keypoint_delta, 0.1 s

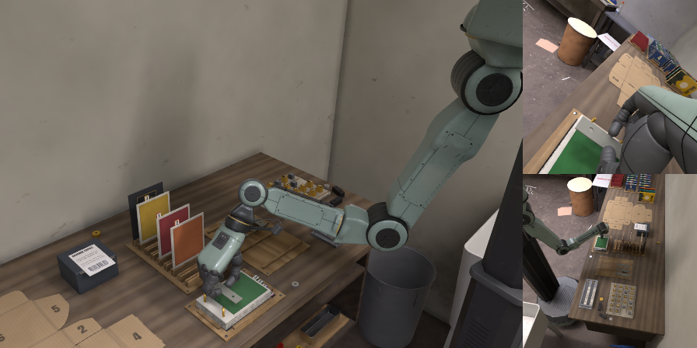R -71 833 901, 1 100 0, -68 0 -73, 8, tips 22 36 129, 24 73 130, 8 53 81, -13 50 72. Base. Camera 899, 2 48 88, 100 -3 0

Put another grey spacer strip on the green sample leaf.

R499500499495500494505500505t500502499i501496498m500499500r500500500 B500500500
